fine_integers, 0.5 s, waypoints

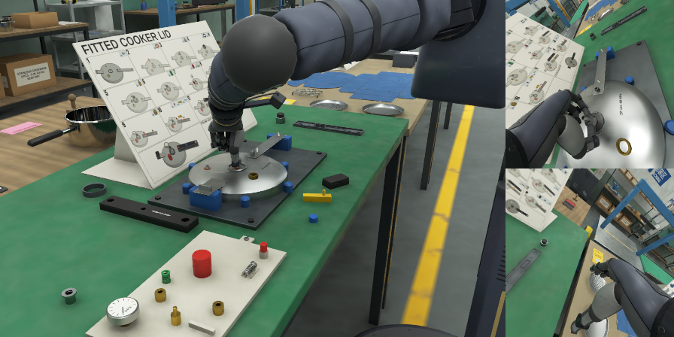R 417 -437 253, 0 0 -100, 100 0 0, 96, tips 15 -12 123, 21 106 124, 4 106 125, -13 107 122, -28 104 102. L 454 241 54, 0 0 -100, -64 77 0, 8, tips 18 -31 106, 19 -62 108, 6 -45 63, -10 -43 56, -22 -42 51. Camera -138 1005 457, 53 -75 -39, -82 -58 -1
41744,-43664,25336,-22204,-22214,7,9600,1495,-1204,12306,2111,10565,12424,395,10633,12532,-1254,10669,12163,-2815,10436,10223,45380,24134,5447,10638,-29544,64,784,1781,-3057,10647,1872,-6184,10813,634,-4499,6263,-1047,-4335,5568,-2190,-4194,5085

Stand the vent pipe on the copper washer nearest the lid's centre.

41728,-43644,25348,-22205,-22217,6,9600,1492,-1200,12307,2112,10562,12425,393,10631,12533,-1256,10666,12164,-2816,10434,10224,45347,24100,4844,10639,-29546,66,0,1838,-3776,10286,2008,-5160,10322,634,-4501,6255,-1070,-4370,5540,-2115,-4107,5161
